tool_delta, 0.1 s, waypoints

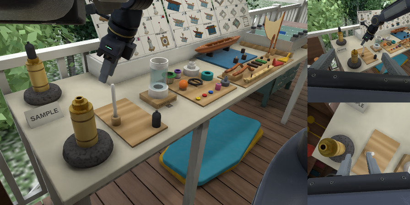R -125 246 540, -38 92 12, 24 -3 97, 34. L -91 11 140, -19 27 94, 98 4 18, 110. Camera 456, 1 53 85, 100 -2 0

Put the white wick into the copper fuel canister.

R484531511499515507500 L500501501500500500500
